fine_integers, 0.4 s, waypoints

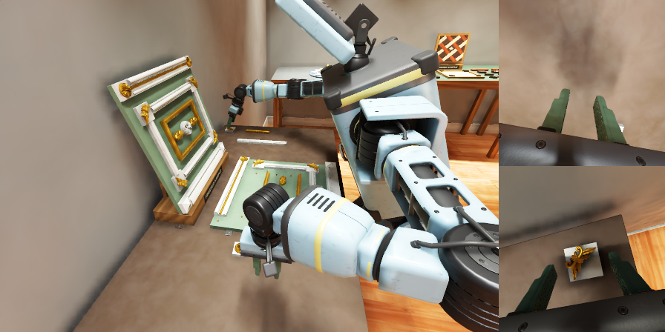R 676 -522 51, 39 -1 -92, -4 -100 -1, 72. L 300 453 97, 0 0 -100, 100 -1 0, 34. Base. Camera 244 796 623, 20 -81 -54, -98 -21 -5
67595,-52222,5110,30773,-647,6238,7234,29956,45299,9731,22308,22101,-34,3404,0,0,0

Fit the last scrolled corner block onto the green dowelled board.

67665,-52055,1719,30689,-636,6253,7234,29971,45295,9748,22309,22100,-38,3404,4,-13,0
